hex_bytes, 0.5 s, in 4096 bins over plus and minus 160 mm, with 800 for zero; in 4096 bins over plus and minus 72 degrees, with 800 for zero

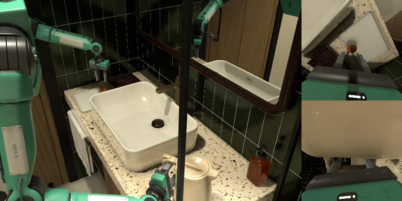R 68 804 798, 50 1 86, 15 98 -10, 68. L -314 782 1524, 0 100 1, -94 0 33, 44. Base. Camera 1746, -1 52 85, 100 3 0

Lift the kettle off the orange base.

88D34D8E47D58CD7EF4B784B79853A80A82A7699A3800800800
